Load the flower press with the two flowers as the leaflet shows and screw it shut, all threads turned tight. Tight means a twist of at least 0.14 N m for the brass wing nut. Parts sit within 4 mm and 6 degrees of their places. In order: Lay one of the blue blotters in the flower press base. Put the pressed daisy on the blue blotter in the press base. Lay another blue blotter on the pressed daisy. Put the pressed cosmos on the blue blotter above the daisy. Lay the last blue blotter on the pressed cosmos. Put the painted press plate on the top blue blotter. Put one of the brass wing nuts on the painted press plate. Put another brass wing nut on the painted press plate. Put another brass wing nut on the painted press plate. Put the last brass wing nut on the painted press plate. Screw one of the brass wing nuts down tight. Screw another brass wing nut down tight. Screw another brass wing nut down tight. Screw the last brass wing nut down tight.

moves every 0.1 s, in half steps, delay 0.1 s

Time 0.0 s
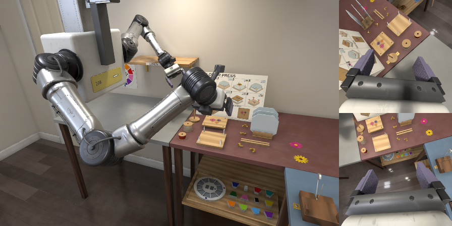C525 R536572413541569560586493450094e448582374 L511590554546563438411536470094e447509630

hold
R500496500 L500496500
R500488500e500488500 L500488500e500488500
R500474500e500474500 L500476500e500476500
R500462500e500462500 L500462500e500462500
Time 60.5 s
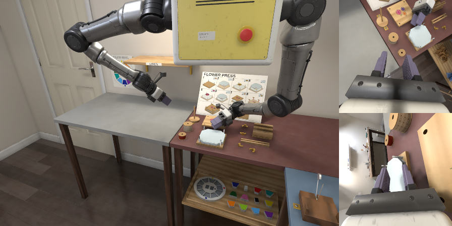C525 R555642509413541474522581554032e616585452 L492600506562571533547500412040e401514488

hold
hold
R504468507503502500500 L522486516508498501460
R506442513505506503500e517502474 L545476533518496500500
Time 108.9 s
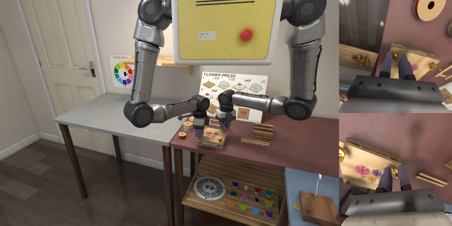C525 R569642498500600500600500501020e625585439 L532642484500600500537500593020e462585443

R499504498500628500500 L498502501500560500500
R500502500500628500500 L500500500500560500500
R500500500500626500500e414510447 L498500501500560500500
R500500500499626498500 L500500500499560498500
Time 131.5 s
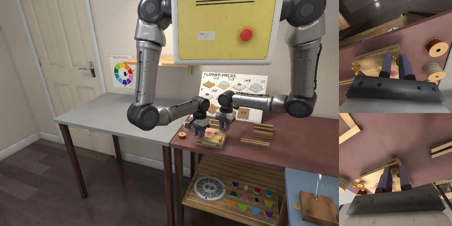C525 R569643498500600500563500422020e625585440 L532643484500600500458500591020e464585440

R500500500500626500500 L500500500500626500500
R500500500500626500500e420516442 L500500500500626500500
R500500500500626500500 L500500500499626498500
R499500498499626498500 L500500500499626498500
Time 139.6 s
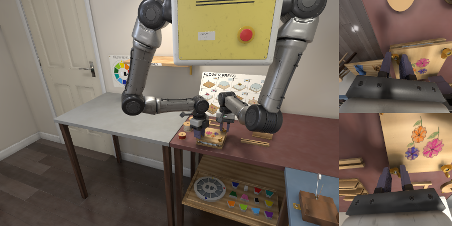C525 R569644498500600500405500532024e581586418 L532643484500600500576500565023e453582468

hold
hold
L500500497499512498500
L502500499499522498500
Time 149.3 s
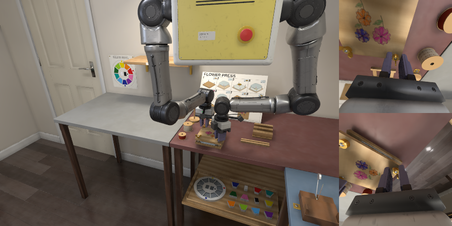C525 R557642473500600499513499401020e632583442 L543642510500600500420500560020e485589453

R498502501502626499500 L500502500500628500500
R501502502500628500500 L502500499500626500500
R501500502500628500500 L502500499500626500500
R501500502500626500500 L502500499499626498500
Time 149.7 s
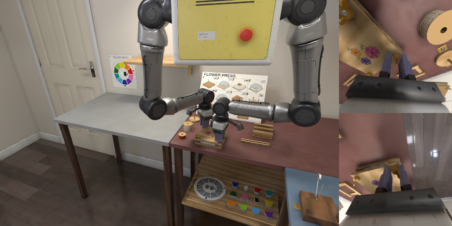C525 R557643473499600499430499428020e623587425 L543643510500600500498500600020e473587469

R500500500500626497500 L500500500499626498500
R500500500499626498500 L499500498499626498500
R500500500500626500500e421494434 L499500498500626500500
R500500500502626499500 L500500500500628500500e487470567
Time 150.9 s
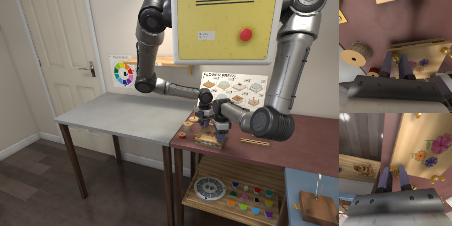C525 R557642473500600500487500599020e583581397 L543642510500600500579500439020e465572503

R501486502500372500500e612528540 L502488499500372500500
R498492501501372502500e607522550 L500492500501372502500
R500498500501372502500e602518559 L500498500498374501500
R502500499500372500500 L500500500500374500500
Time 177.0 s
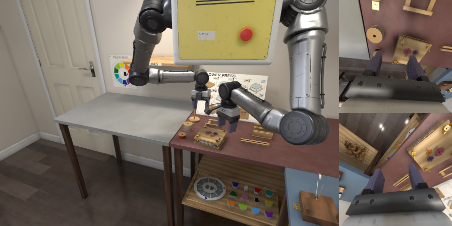C525 R560617456500600500454500589060e595576383 L538617514500600499590500457060e457563512

hold
hold
hold
hold
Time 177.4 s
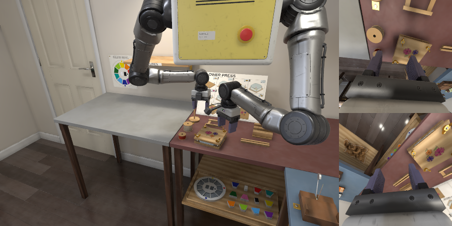C525 R560617456500600500454500589060e595576383 L538617514500600499590500457060e457563512

hold
hold
hold
hold
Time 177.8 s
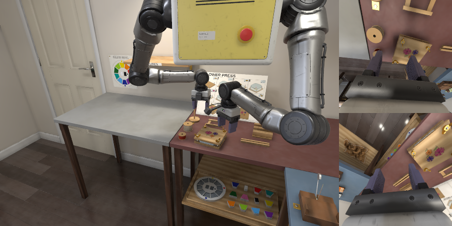C525 R560617456500600500454500589060e595576383 L538617514500600499590500457060e457563512

done
